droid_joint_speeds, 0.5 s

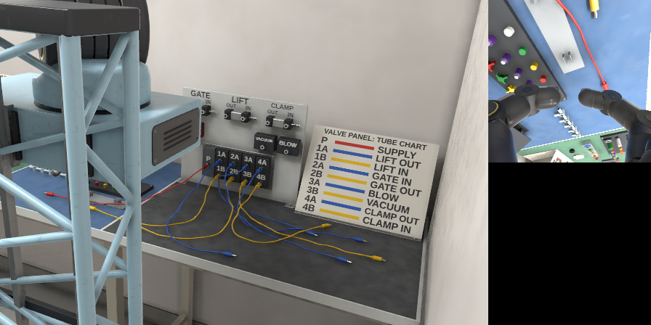R joints -50 69 -18 85 -118 -28 14, 655 510 969, 5 24 -97, -90 42 6, 20, tips 0 -23 158, 30 125 157, 0 20 160, -30 122 159. Torso joints 829. Camera -487 -442 1528, 88 33 -34, 37 -93 6

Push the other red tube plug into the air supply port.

[-0.07, 0.26, 0.10, -0.43, -0.22, -0.21, -0.23, 0.87, 0.000, 0.000, 0.000, 0.000, 0.000, 0.000, 0.000, 0.000, 0.000, 0.000, 0.005, -0.004, -0.002]
